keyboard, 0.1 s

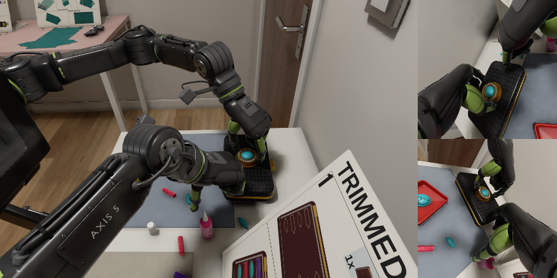R -1 423 320, 3 100 1, 85 -3 53, 69, tips 15 -12 123, 15 100 125, 6 44 74, -10 40 66, -21 39 59. L 67 416 422, 1 100 0, -76 1 65, 28, tips 15 -18 124, 15 -76 125, 6 -45 63, -10 -43 56, -22 -42 50. Base. Camera 475, -4 66 75, 100 5 0

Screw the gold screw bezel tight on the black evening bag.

R> r2 x15 L> thumb 1 5 1 index 0 -5 0
